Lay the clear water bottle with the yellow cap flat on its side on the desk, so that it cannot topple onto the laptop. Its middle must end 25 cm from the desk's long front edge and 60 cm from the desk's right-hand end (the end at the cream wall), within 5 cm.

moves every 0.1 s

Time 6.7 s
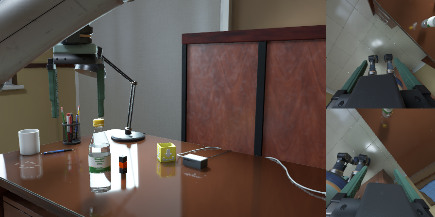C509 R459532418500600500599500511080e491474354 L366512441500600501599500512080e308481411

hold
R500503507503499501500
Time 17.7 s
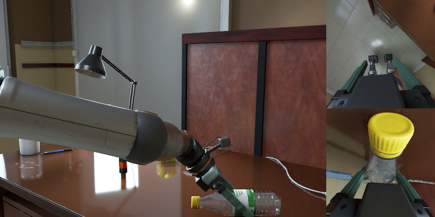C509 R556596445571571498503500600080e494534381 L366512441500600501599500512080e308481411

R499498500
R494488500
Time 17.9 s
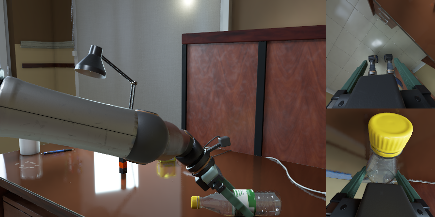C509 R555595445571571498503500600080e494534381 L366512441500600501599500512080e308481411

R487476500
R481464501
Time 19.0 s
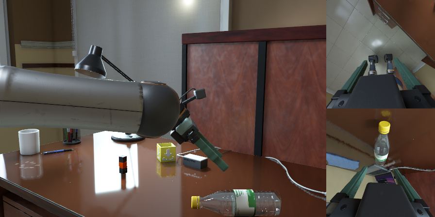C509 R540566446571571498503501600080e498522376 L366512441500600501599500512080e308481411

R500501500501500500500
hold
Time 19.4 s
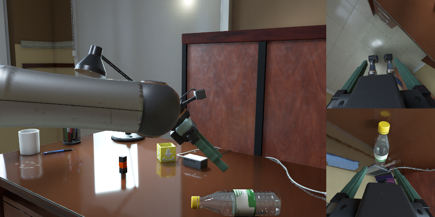C509 R540566446571571498503500600080e498522376 L366512441500600501599500512080e308481411

hold
hold
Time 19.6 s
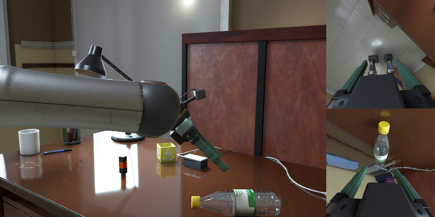C509 R540566446571571498503500600080e498522376 L366512441500600501599500512080e308481411

hold
hold
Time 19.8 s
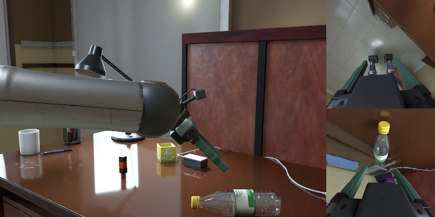C509 R540566446571571498503500600080e498522376 L366512441500600501599500512080e308481411

hold
hold
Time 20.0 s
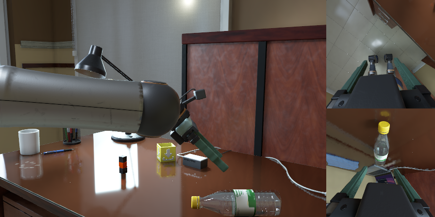C509 R540566446571571498503500600080e498522376 L366512441500600501599500512080e308481411

done
